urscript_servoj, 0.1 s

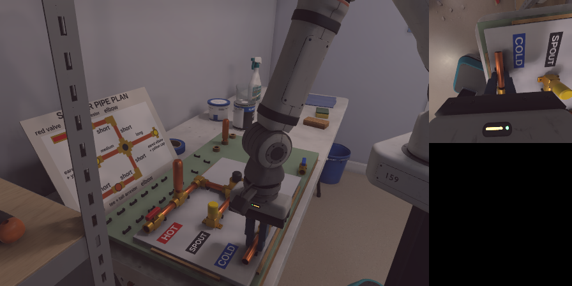R joints 15 44 118 -2 17 -43, 496 -117 72, -1 -1 -100, 50 -86 1, 14. Torso joints 548. Base. Camera 832 246 509, -49 -77 -40, -85 52 3
servoj([0.2571, 0.7749, 2.0680, -0.0386, 0.3031, -0.7470])
rq_move(221)
set_torso([0.548])
set_base([0.000, 0.000, 0.0000])

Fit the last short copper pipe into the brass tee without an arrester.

servoj([0.2630, 0.7720, 2.0775, -0.0471, 0.2999, -0.7435])
rq_move(254)
